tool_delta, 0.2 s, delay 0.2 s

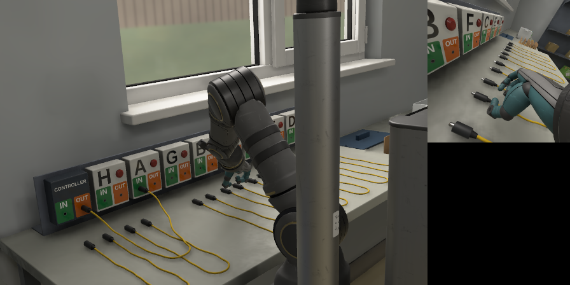R 28 458 1261, -28 89 35, 79 0 62, 11, tips 15 23 90, 15 56 91, 6 37 62. Base. Camera 487, -2 25 97, 100 6 0

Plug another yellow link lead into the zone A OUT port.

R499499513500500500501t500500500i500500500m500500500 B500500500
